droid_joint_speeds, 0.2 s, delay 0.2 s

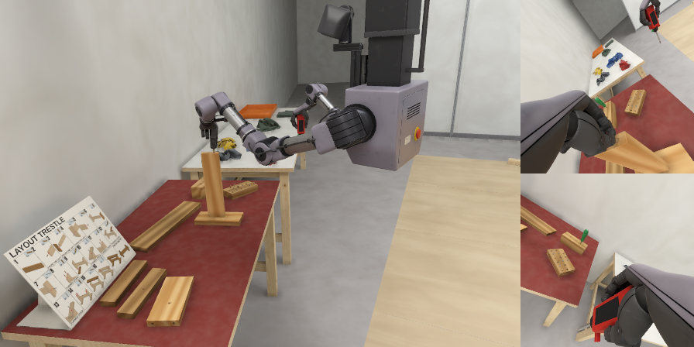R joints 55 27 71 35 -93 -20, 660 -459 338, 0 0 -100, 97 26 0, 33, tips -3 20 122, 22 65 124, 5 72 125, -14 78 122, -32 67 109. L joints 64 -5 65 23 -96 -36, 713 148 373, 8 0 -100, -66 75 -5, 0, tips 15 -42 124, 21 -51 125, 5 -48 123, -12 -42 58, -28 -40 53. Torso joints 494. Base. Camera -457 1206 801, 61 -71 -34, -77 -63 -6

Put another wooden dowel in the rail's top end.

[0.00, 0.00, 0.01, 0.00, 0.00, 0.00, 0.82, 0.000, 0.000, 0.000, 0.000, 0.000, 0.000, 0.000, 0.000, 0.000, 0.000, 0.000, 0.000, 0.000, 0.000, 0.000, 0.00, 0.00, 0.01, 0.00, 0.00, 0.00, 0.83, 0.001, 0.005, -0.001, 0.000, 0.000, 0.000, 0.000, -0.007, 0.000, 0.000, 0.000, 0.000, 0.001, 0.003, 0.006, 0.000, 0.000, 0.000, 0.00]
